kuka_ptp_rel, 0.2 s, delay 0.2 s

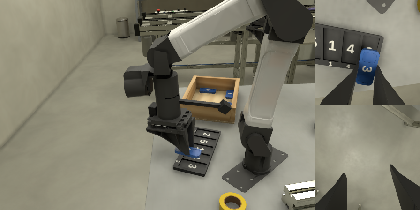R joints 0 24 74 81 89 2, 400 -296 977, 2 1 -100, 3 100 1, 75. L joints -42 -8 126 65 92 -15, 176 427 912, -7 -2 -100, -46 89 2, 29. Camera -212 806 1329, 71 -53 -47, -62 -78 -6

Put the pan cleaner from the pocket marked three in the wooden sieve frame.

L: PTP_REL {A1 10.19, A2 -0.60, A3 -3.28, A4 4.80, A5 -0.04, A6 2.04}
L: GRIP(26.3)
